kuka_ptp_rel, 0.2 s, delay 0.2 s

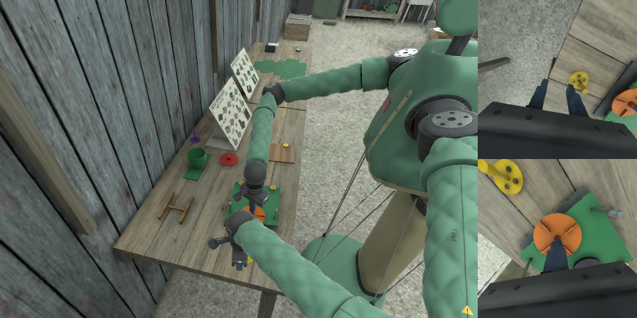R joints 70 7 -97 99 69 -84 30, 576 234 96, 0 0 -100, 91 -41 0, 0. L joints 68 80 -93 120 74 -71 54, 571 479 122, 0 -1 -100, 19 -98 1, 36. Torso joints 811. Base. Camera 484 890 944, 17 -73 -66, -97 -24 2

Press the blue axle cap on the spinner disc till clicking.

R: PTP_REL {A1 0.28, A2 -0.18, A3 -0.67, A4 -0.45, A5 0.29, A6 0.71, A7 -0.05}
L: PTP_REL {A1 -0.03, A2 -0.11, A3 -0.02, A4 -0.25, A5 0.10, A6 0.05, A7 -0.16}
